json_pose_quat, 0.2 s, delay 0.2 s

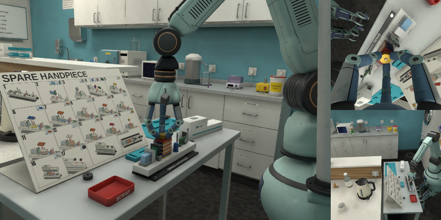R 318 207 101, 0 0 -100, 100 9 0, 18, tips 0 -18 145, 14 9 144, -14 10 144. Base. Camera -75 800 327, 53 -82 -22, -83 -55 4
{"arm": {"position": [0.318, 0.207, 0.101], "rotation": [0.001, 0.674, 0.739, -0.001], "gripper": 0.018, "thumb": [0.000, -0.018, 0.145], "index": [0.014, 0.009, 0.144], "middle": [-0.014, 0.010, 0.144]}, "base": [0.000, 0.000, 0.000]}

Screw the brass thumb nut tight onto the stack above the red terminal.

{"arm": {"position": [0.317, 0.207, 0.101], "rotation": [0.000, 0.922, 0.386, 0.003], "gripper": 0.004, "thumb": [0.000, -0.001, 0.136], "index": [-0.007, -0.004, 0.130], "middle": [0.005, -0.004, 0.131]}}
